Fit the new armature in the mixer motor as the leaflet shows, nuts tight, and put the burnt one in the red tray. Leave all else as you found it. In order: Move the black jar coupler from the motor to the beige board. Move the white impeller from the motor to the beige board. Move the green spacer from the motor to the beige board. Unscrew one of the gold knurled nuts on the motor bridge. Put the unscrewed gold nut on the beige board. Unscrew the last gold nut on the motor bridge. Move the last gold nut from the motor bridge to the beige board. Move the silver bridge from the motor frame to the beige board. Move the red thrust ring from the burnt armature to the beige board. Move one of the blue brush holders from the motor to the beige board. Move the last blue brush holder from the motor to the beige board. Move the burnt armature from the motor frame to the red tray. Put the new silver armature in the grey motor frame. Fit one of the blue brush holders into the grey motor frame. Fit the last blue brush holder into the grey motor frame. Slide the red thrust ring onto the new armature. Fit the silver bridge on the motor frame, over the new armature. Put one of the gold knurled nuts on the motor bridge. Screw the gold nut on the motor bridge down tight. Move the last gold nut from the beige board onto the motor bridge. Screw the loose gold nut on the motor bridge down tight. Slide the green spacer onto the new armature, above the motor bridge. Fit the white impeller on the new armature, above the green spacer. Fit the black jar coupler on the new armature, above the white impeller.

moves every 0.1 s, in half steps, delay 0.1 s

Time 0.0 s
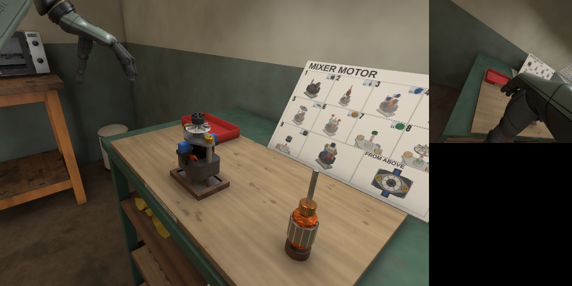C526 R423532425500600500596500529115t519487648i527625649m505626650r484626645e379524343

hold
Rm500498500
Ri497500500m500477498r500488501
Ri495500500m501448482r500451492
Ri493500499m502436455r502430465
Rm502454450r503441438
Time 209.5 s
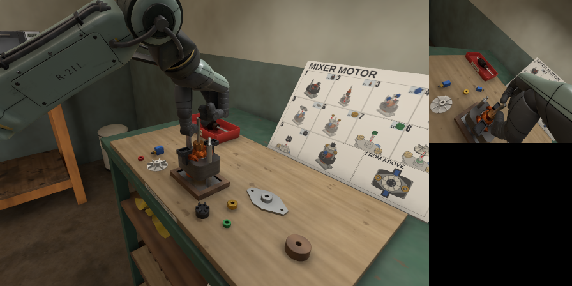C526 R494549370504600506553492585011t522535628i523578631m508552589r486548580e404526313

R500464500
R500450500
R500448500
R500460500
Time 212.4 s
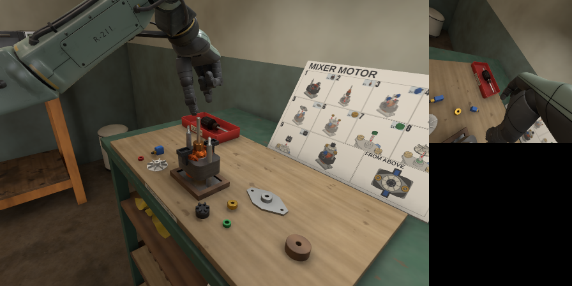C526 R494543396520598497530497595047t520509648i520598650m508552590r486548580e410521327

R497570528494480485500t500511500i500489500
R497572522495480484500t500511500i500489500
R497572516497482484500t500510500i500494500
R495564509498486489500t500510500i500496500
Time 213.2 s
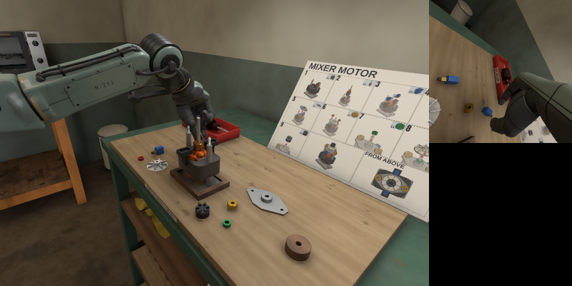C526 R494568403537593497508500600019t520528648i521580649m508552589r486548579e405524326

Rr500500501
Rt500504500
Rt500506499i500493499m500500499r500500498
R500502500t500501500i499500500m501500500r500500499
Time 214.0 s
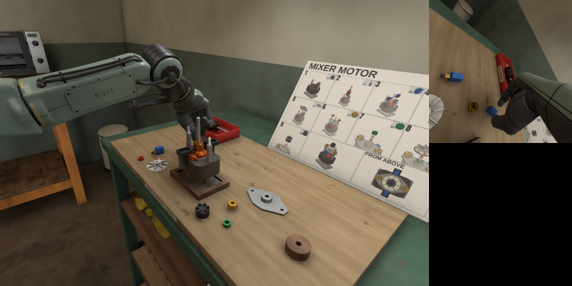C526 R493574403537593497509500600013t520533649i521578650m508552590r486548579e404524325

R500514500
hold
hold
R500500500
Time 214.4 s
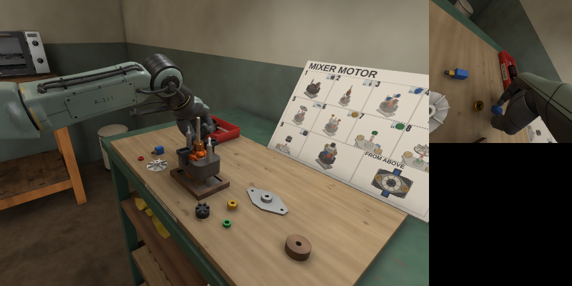C526 R493576403537593497509500600015t520532649i521579650m508552590r486548580e404524325

Rt500503500i500498500
Rt500506500i500495500
Ri500494500
Rt499505500i500494500
Rt500505500i501494500
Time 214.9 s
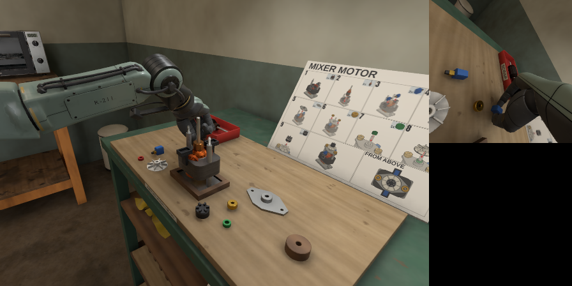C526 R493576403537593497509500600006t520538649i521574650m508552590r486548580e404524325

Rt500505500i501494500
Rt500505500i501494500
Rt500504498i500495498m500500499
Rt501511496i502488495m500500497r500500497
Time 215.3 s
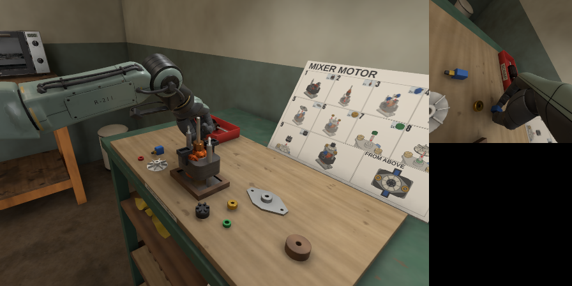C526 R493576403537593497509500600002t519541649i521570651m508552590r486548580e404524325

Rt502518493i503482492m500499496r500500496
R500498500t502519493i503482493m500500496
R500484500m500500496r500500497
R496468499500498500500m500500496r500500497
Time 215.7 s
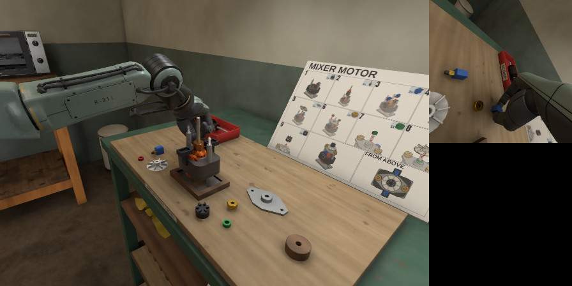C526 R493575403537593497509500600000t519542648i522569650m508552585r486548576e404524325

R488446492500490500500m500500496r500500497
R481430483500482500500m500500496r500501497
R472424471500476500500m500500496r500501497
R465424460500472500500
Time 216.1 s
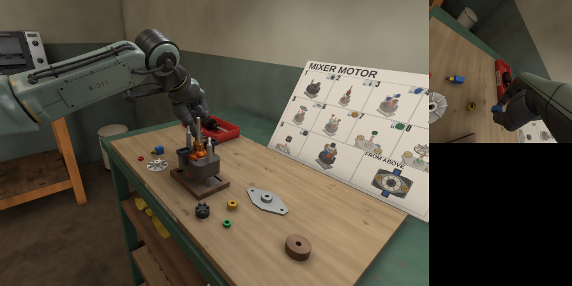C526 R489560400538592502496499600000t519542648i522569650m508552580r486549572e403525323

R464428450499470502500m500500497r500501497
R468434440497470501500
R475440432497468501500t503518494m500501498r500501498
R482446424499468504500
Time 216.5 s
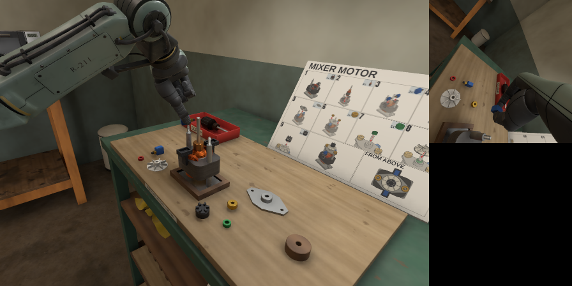C526 R482545387537592511473500596000t519542648i522569650m508553577r486550569e403526318

R497460416499470504500m500501499r500501499
R510478415497470501500
R520504424497472501500
R523526438497476503500
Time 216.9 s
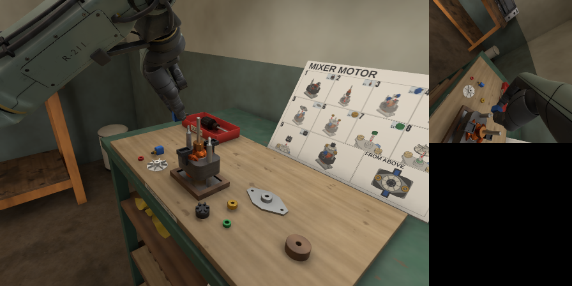C526 R482540370534592519452500587000t519542648i522569650m508554576r486551568e409525313

R521542458497484503500
R514548477499490502500
R505538491500494500500
R501522498
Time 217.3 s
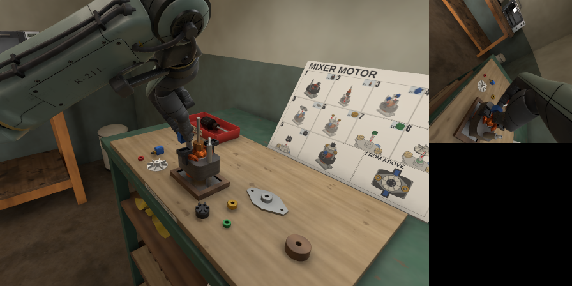C526 R485550364531593522443499582000t519542648i522569650m508554576r486551568e410524311

hold
R498502499
hold
hold
R502502501501502503500
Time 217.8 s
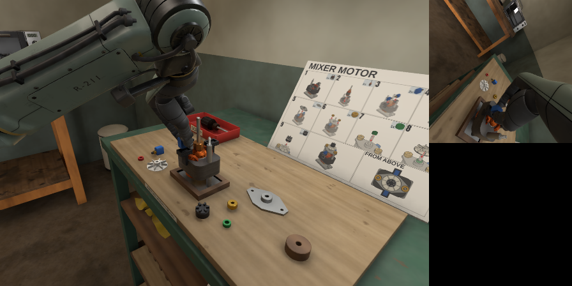C526 R485551364531593521443500582000t519542648i522569650m508554576r486551568e410524310

R503504499503502503500
R503504499505502504500
R500504500505502504500
hold
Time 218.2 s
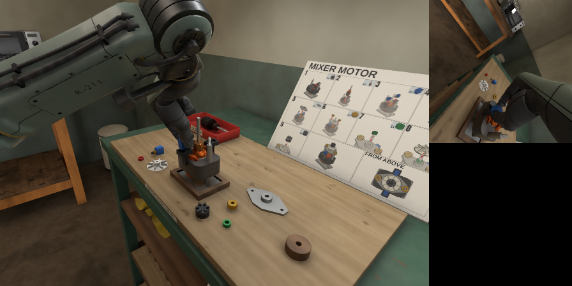C526 R485552364529593524445496583000t519542648i522569650m508554576r486551568e410524310

R500502500
hold
hold
R500502500502500501500
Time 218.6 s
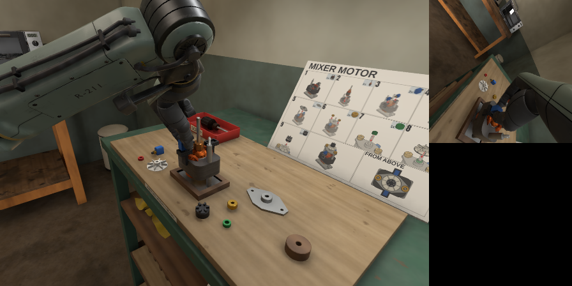C526 R485552364529593524445496583000t519542648i522569650m508554576r486551568e410524310

R500506500
R498510499
R498510499
R500506500
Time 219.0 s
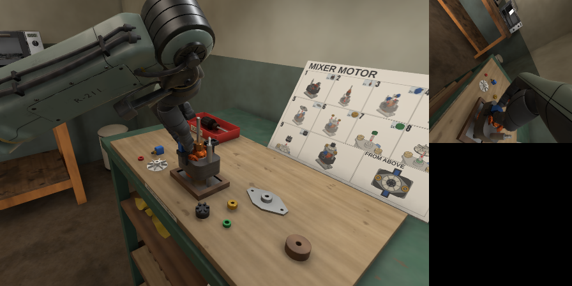C526 R485554364528593525445495583000t519542648i522569650m508554576r486551568e409525309

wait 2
Rt502514496i502487495
Rt501505499i501495499
Rt500499500i500501500
hold
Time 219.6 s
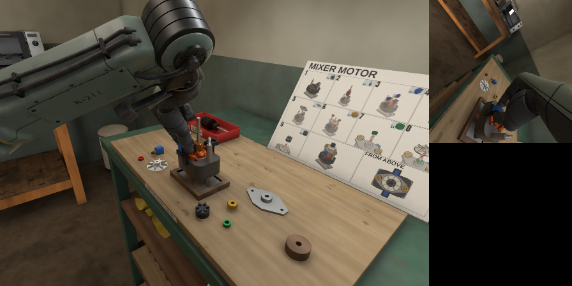C526 R485554364528593525445495583002t519541648i522570650m508554576r486551568e409525309

Rt500499500
Ri500501500
Rt500497500i499503500
Rt501493500i499508500m500499503r500499503
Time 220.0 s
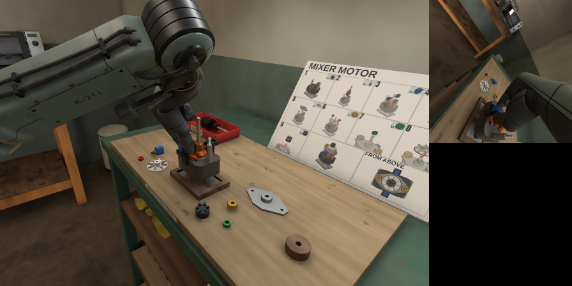C526 R485554364528593525445495583004t519540648i522571650m508554576r486551568e409525309

Rt501492500i499508500m500497505r500498507
Rt500495500m500499508r500497508
Rm500500505r500498507
Rm500500504r500499505
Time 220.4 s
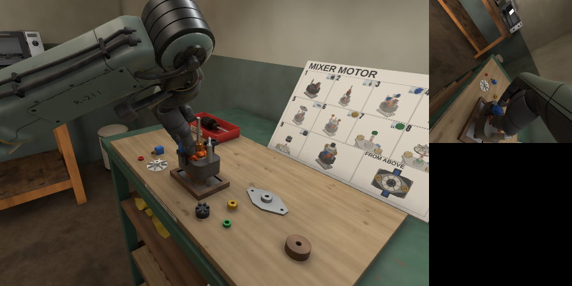C526 R485554364528593525445495583015t520532648i520580650m508552583r486549575e409525309

Rm500500503
Rr500500502
R500498500m500500503
R500486500m500500503
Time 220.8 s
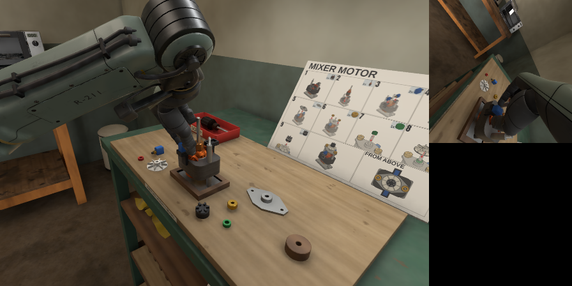C526 R485554364528593525445495583015t519532648i520580650m508551586r486548579e409525310

R499472502
R495464509m500501502
R489464519497500503500
R477476543493500508500
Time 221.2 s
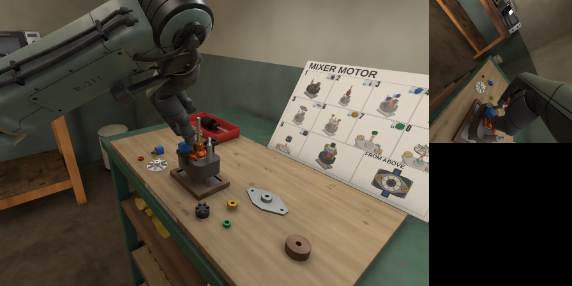C526 R484547366528593524445495583015t519532648i520580650m508552589r486548580e411524311

R465492564490498511500
R459508575489496513500
R456520578488496515500
R457530576486498516500
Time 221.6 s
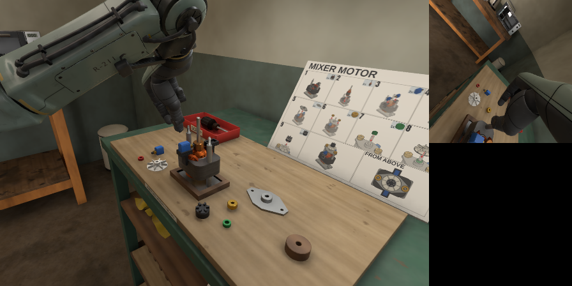C526 R475548381518597516444497583015t519532648i520580650m508552589r486548580e412522319

R459536575487498514500
R463544572487498514500
R462552567488498515500
R468558555489498513500
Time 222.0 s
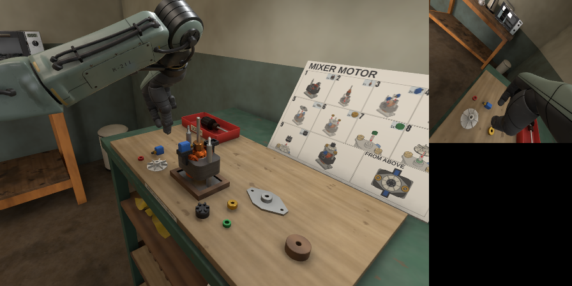C526 R466558397506600505443499582015t519532648i520580650m508552589r486548580e413519328

R477558541490498509500
R488546523496500505500
R495532509499500502500
R499518502
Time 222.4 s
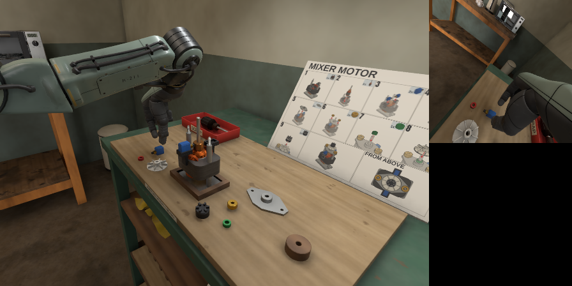C526 R462569403500600499442501581015t519532648i520580650m508552589r486548580e414517332

hold
R501500498
hold
R500502500
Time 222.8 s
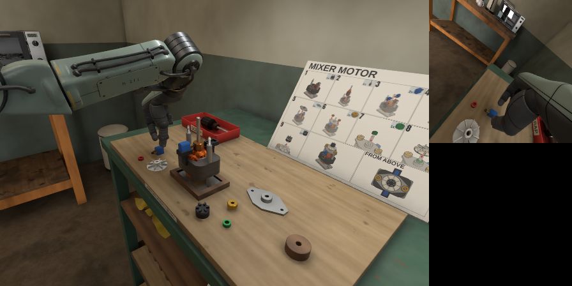C526 R462569403500600500442501581015t519532648i520580650m508552589r486548580e414517332

R500514500502500501500
R499526497501498503500
R499530497
R500526500
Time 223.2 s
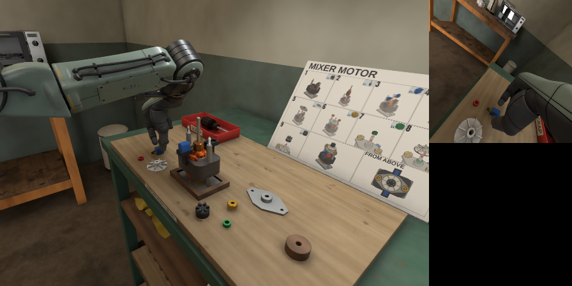C526 R462574403499600500441499581015t519532648i520580650m508552589r486548580e414517332

R500514500
hold
hold
hold
Rt500501500i500498500
